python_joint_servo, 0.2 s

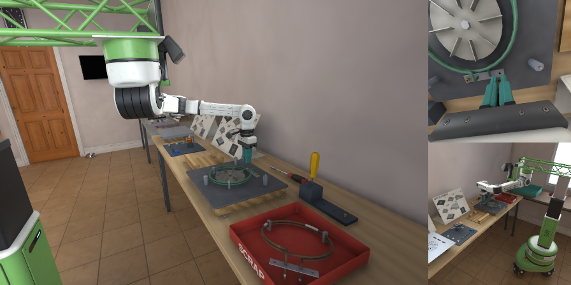R joints -66 80 98 92 -80 -83 -26, 790 151 96, 0 1 -100, 0 100 1, 8. Torso joints 455. Base. Camera 281 -658 479, 37 88 -29, 91 -40 -5
arm.servo_j([-1.160, 1.402, 1.703, 1.599, -1.391, -1.446, -0.460])
arm.gripper.move(0.008)
torso.move(0.455)
base.move(0.000, 0.000, 0.000)

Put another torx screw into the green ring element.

arm.servo_j([-1.161, 1.381, 1.717, 1.587, -1.371, -1.431, -0.452])
arm.gripper.move(0.000)
